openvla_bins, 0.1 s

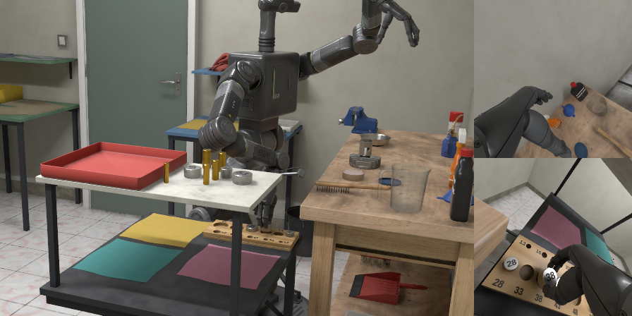R 102 222 1989, -3 97 25, -43 21 -88, 31, tips 15 23 124, 24 69 125, 7 68 126, -10 43 56, -22 42 51. L 536 -392 1940, -3 97 25, -83 -17 54, 96, tips 15 12 123, 21 -106 124, 4 -106 125, -13 -107 122, -28 -104 102. Base. Camera 767, 3 -97 -25

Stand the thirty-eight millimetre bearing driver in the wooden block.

128 129 128 128 128 128 43 128 128 128 128 128 128 128 128 128 128 128 128 128 128 128 128 128 128 128 128 128 255 128 128 128 128 128 128 128 128 128 128 128 128 128 128 128 128 128 128
